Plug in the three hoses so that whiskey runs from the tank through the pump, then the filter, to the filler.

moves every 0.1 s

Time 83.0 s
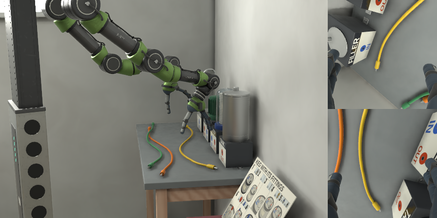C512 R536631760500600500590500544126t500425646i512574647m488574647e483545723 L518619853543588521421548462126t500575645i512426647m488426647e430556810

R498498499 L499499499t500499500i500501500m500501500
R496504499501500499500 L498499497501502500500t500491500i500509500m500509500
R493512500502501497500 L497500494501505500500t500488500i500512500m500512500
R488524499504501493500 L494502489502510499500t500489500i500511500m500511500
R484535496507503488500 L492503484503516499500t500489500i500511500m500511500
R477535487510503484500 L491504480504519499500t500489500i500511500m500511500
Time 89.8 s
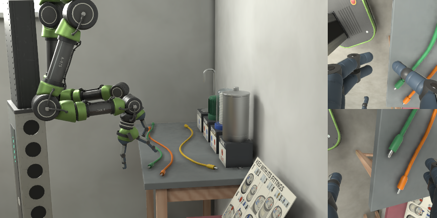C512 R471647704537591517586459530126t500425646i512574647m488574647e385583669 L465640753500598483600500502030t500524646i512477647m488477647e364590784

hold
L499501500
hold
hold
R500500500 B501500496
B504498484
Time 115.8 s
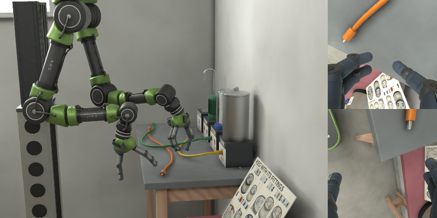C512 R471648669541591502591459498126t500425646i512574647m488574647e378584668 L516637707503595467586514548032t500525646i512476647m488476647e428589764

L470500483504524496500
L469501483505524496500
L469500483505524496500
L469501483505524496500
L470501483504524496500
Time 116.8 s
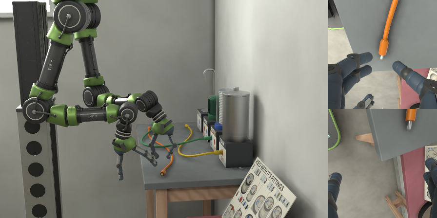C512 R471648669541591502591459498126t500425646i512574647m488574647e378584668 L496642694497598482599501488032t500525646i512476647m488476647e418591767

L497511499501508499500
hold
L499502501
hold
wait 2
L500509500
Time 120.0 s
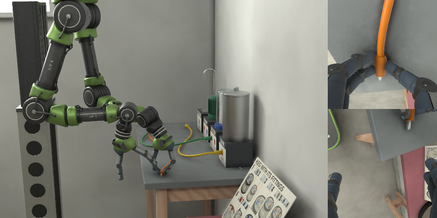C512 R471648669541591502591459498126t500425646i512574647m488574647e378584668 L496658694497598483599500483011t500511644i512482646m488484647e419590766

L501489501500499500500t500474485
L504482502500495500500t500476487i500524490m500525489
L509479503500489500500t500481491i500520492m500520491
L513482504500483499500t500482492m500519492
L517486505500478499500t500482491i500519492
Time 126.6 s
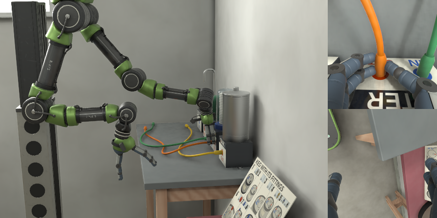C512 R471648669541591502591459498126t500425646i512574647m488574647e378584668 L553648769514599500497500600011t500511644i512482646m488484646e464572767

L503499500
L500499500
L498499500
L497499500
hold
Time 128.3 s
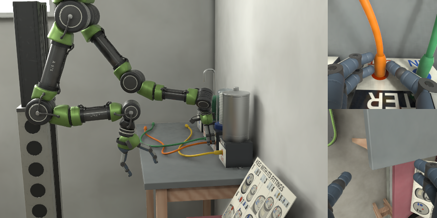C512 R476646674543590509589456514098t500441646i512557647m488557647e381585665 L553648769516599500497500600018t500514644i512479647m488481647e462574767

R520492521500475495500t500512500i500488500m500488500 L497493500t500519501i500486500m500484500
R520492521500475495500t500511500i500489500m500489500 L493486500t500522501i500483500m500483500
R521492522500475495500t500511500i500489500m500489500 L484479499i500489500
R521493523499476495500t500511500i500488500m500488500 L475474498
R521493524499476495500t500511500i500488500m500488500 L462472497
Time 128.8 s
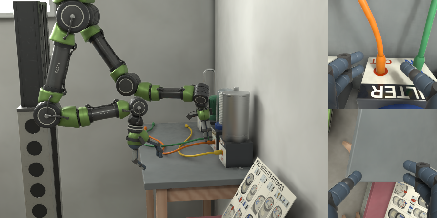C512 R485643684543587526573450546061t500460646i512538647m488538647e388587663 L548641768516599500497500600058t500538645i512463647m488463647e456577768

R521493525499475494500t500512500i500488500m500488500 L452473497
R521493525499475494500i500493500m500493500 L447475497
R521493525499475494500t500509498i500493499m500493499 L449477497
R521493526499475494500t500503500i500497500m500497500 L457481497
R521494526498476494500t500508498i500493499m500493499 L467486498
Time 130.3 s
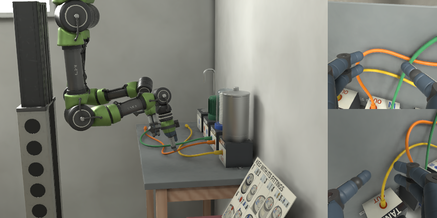C512 R509635717519583553486449585035t500473645i512526647m488526647e417592668 L484638772522595478495524597059t500538645i512463647m488462646e392591780

R517495529496476493500 L427512508489498499500
R516495528496476493500 L427512507489498499500
R515495528495476494500 L426514506489497499500
R515495528495476494500 L426515504489496499500
R515495529495476494500 L428516502490496499500
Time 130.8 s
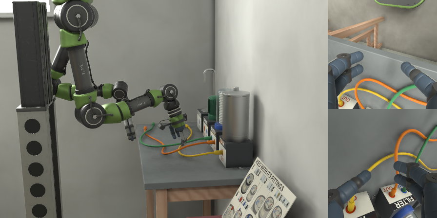C512 R515634728509585553456456578035t500473645i512526647m488526647e427591673 L458643773524591465493537592059t500538645i512463647m488462646e360579779

R515496529495476494500 L432515500491495499500
R514497529495476493500 L443513498493496499500
R514497529495476493500 L456510497495496499500
R514498529494476493500 L473506498
R514498529494477493500
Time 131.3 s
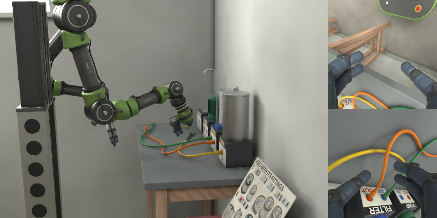C512 R521633741499588547427467560035t500473645i512526647m488526647e436589679 L436648772528586458488546588059t500538645i512463647m488462646e342565767

R513499530494477493500
R513499530494477493500
R513499531494476493500
R512499530494476493500
R511500530494477493500 L499500499
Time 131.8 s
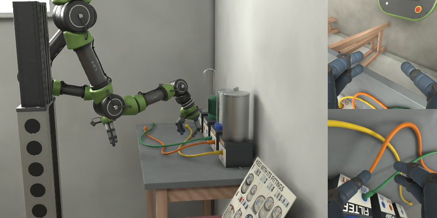C512 R526633754493593537408480534035t500473645i512526647m488526647e444586687 L435649773528586458488546588059t500538645i512463647m488462646e341565766

R511501530494477493500
R511501531493477493500
R511501532493477493500
R511502532494477493500
R510503531494477492500
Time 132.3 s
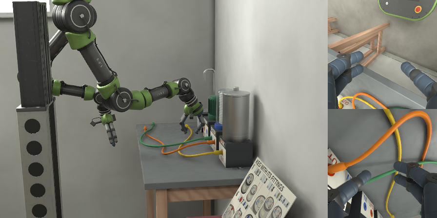C512 R530634766492596526401490504035t500473645i512526647m488526647e451581696 L435649773528586458488546588059t500538645i512463647m488462646e341565767

R510503531494477492500
R509503529495478492500
R507502525496482494500
R505502518497487495500
R503501511498492497500
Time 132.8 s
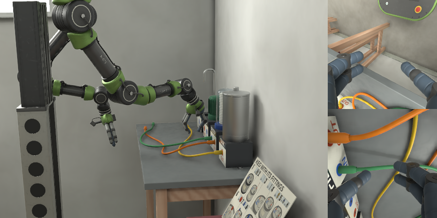C512 R534636777495598518402499478035t500473645i512526647m488526647e456575704 L435649773528586458488546588059t500538645i512463647m488462646e341565767

hold
hold
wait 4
R498498499
R498498498
hold
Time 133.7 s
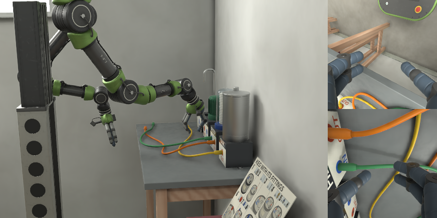C512 R534636777495598517403499476035t500473645i512526647m488526647e456575705 L435649773528586458488546588059t500538645i512463647m488462646e341565767

hold
R499499499
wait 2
B500502500
B500507500
B501515500
B501523500
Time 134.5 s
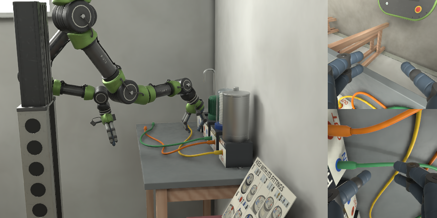C512 R534635779495598517403499476035t500473645i512526647m488526647e456575708 L435648775528587458488546588059t500538645i512463647m488462646e341565770

B502531500
B502537500
B503544500
B503549500
L499500500 B503554500
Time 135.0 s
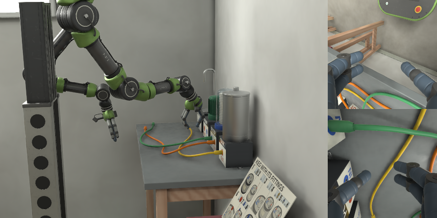C512 R533635801495598517403499476035t500473645i512526647m488526647e456575729 L435649796528587458488546588059t500538645i512463647m488462646e341565791

B503557500
B504560500
B504562500
B504563500
B504563500
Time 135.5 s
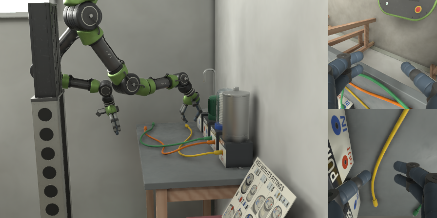C512 R532636834495598517403499476035t500473645i512526647m488526647e455575762 L434649829528586458488546588059t500538645i512463647m488462646e340565824

B504562501
B503560501
B503557500
B503553500
B503548500
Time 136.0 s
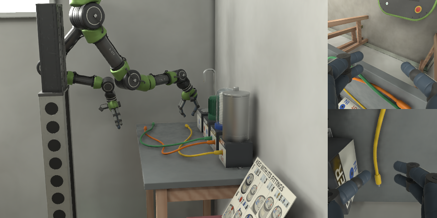C512 R531635867495598517403499476035t500473645i512526647m488526647e454575794 L433649862528586458488547588059t500538645i512463647m488462646e339564856

B503543500
B502537500
B502529500
B501522500
B501514500
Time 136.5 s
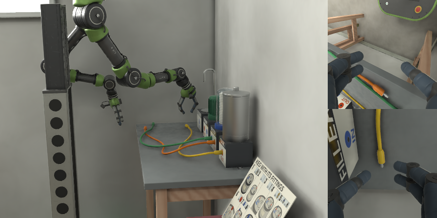C512 R531636885495599517403499476035t500473645i512526647m488526647e453575812 L432649880528586458488547588059t500538645i512463647m488462646e338564875

B500507500
hold
hold
hold
hold
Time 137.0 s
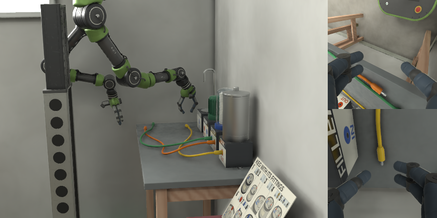C512 R531635886495598517403499476035t500473645i512526647m488526647e453575814 L432649881528587458488546588059t500538645i512463647m488462646e338564876

hold
hold
hold
hold
hold
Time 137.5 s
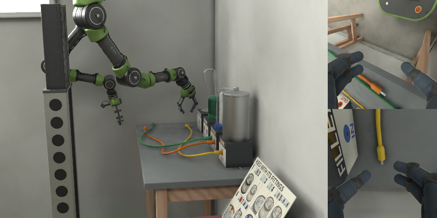C512 R530636887495598517403499476035t500473645i512526647m488526647e453575814 L432649882528586458488546588059t500538645i512463647m488462646e338565876

R499508499
R498519500
R497534501
R497544502
R498546502
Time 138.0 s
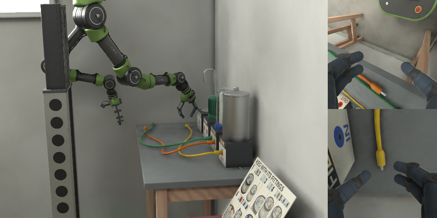C512 R530644887495598517403499476035t500473645i512526647m488526647e454574815 L432649882528586458488546588059t500538645i512463647m488462646e338565876

R498543501
R498533500
R498523499
R499513499
hold
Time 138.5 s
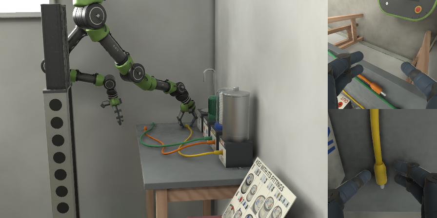C512 R530657888495598517403499476035t500473645i512526647m488526647e458570819 L432649882528586458488546588059t500538645i512463647m488462646e338565876

hold
hold
hold
Rt500504500i500496500m500496500
Rt500505500m500495500
Rt500505500
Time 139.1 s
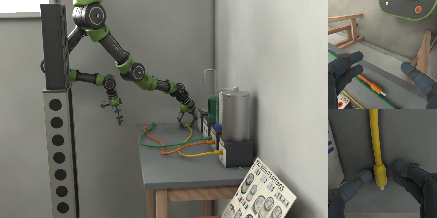C512 R530658888495598517403499476031t500476645i512525646m488523647e458569819 L432649882528586458488546588059t500538645i512463647m488462646e338565876

Rt500505500i500496500m500495500
Rt500505500i500496500m500495500
Rt500505500i500496500m500495500
Rt500505500i500496500m500495500
Rt500505500i500496500m500495500
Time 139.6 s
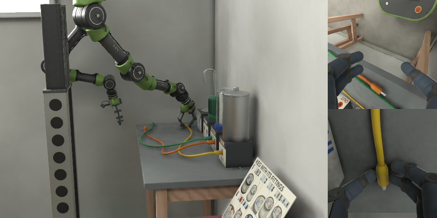C512 R530658888495598517403499476019t500483646i512522646m488517647e458569819 L432649882528586458488546588059t500538645i512463647m488462646e338565876

Rt500499500i500496500m500495500
Ri500496501m500500499
Ri500496500m500500499
Ri500496501
Ri500495500
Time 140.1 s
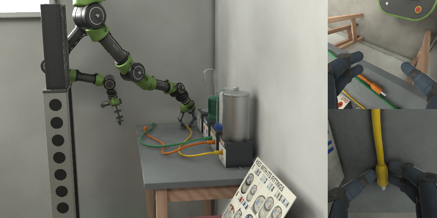C512 R530658888495598517403499476018t500482646i512518647m488516646e458569819 L432649882528586458488546588059t500538645i512463647m488462646e338565876

Ri500495500
Ri500494500
Ri500494500
Rt500502499i500499499
Rt500513495i500491496m500492497
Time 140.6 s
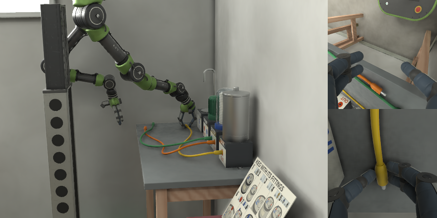C512 R530658888495598517403499476017t500482646i512515647m488516646e458569819 L432649882528586458488546588059t500538645i512463647m488462646e338565876

Rt500524489i500483492m500483493
Rt500529484i500476489m500477490
R499499499i500476489m500478490
R499491498500501499500
R499483497500503500500t500525486i500475488
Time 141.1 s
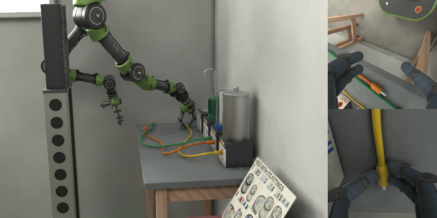C512 R530658888495598517403499476011t500486644i512514646m488514646e457570819 L432649882528586458488546588059t500538645i512463647m488462646e338565876

R498478494500509500500t500521490i500479491m500482492
R497478489500515500500t500517493i500482493m500485494
R496481486500521499500t500517492
R496483484500524499500
R496485483500525500500
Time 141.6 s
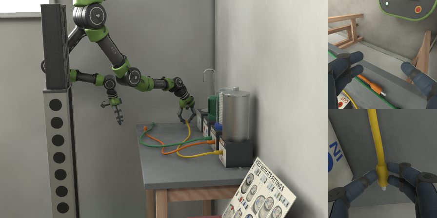C512 R529650884499598517400500497012t500485644i512514646m488514646e452575815 L432649882528586458488546588059t500538645i512463647m488462646e338565876

R497486482500525500500
R497488481500525500500
R497488480500526500500
R497488479500526500500
R497488477500526500500
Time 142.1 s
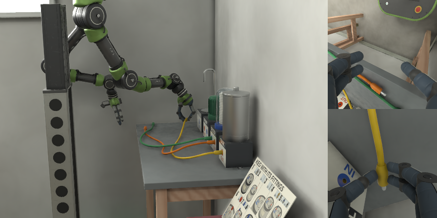C512 R529645876505598517405500532012t500485644i512514646m488514646e448578812 L432649882528586458488546588059t500538645i512463647m488462646e338565876

R498488476500525500500
R498489474500525500500
R498489471499525500500
R498490469499526500500
R499490465499526500500
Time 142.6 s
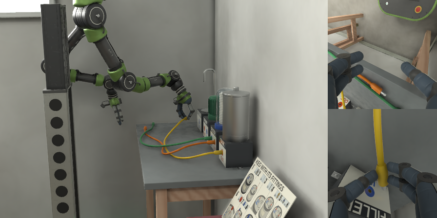C512 R528641866511598514422500563012t500485644i512514646m488514646e447580809 L432649882528586458488546588059t500538645i512463647m488462646e338565876

R500492459500526500500
R501495449500525500500
R503497440500524500500
R504499433500523500500
R505500430500522500500
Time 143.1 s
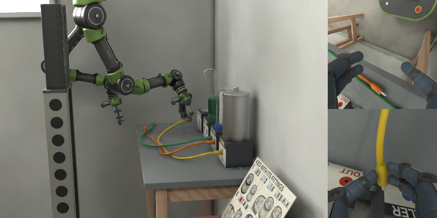C512 R530639845515598510449500586012t500485644i512514646m488514646e445583801 L432649882528586458488546588059t500538645i512463647m488462646e338565876

R505501428499522500500
R506503430499522500500
R507511440499522500500
R507519453500522500500
R507524471500519500500
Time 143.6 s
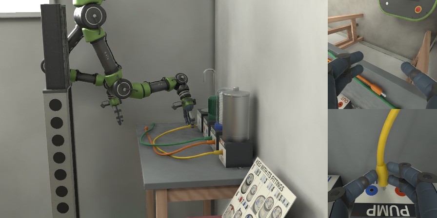C512 R533641821517598505474500597012t500485644i512514646m488514646e444586793 L432649881528586458488546588059t500538645i512463647m488462646e338565876

R506523485500515500500
R503516494499509500500t500517493i500481492m500484493
hold
hold
hold
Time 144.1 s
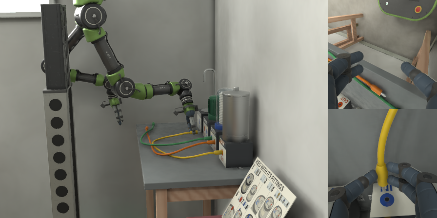C512 R535648816518598502491500600012t500485644i512514646m488514645e447584794 L432649882528586458488546588059t500538645i512463647m488462646e338565876

hold
R505499501500500501500
R512499503500500502500
R517499504501499502500
R519499504501499502500
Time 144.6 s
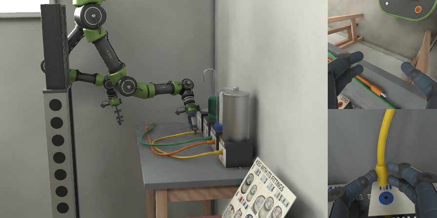C512 R538648817516599502491500600012t500485644i512514646m488513645e451582795 L432649881528586458488546588059t500538645i512463647m488462646e338565876

R517499502
R515499501
R512499501
R509499500
R506499500
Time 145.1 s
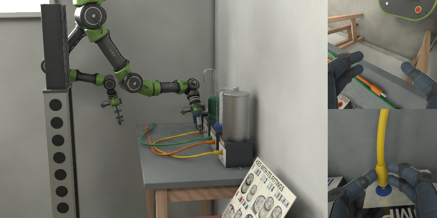C512 R544648818515599502490499599012t500485644i512514646m488513645e457579797 L432649881528586458488546588059t500538645i512463647m488462646e338565876

hold
R501499500t500519491i500481491m500483493
Rt500522489i500479489m500481491
R501499500t500525487i500476488m500479490
Rt500526486m500478489
R503499500
